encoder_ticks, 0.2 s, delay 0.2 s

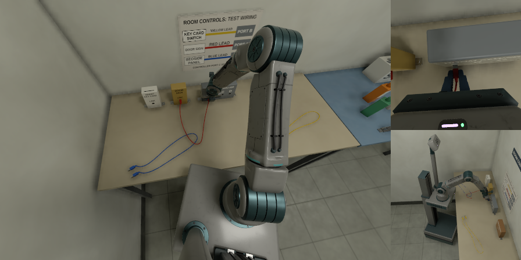R joints -6 47 17 105 -69 11 62, 622 203 875, 40 15 -91, 35 -94 0, 13. Torso joints 572. Base. Head 11 60. Camera -12 163 1566, 49 10 -87, 19 -98 0
1976,2581,2247,3242,1263,2174,2749,13,572,0,0,2048,2173,2731

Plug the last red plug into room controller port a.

1983,2590,2257,3228,1269,2184,2737,6,572,0,0,2048,2173,2730
